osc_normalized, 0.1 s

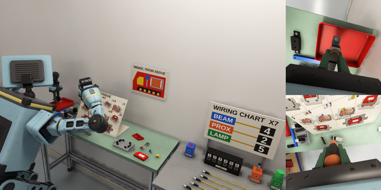R 380 -293 250, 26 21 -94, 6 -98 -20, 29. L 540 240 100, 0 0 -100, 100 2 0, 21. Base. Camera -690 -1332 979, 80 44 -40, 51 -86 6

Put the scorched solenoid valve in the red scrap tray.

[0.000, 0.000, 0.000, 0.000, 0.000, 0.000, 1.00, 0.002, 0.001, -0.013, 0.000, 0.000, 0.000, 1.00, 0.000, 0.000, 0.000]
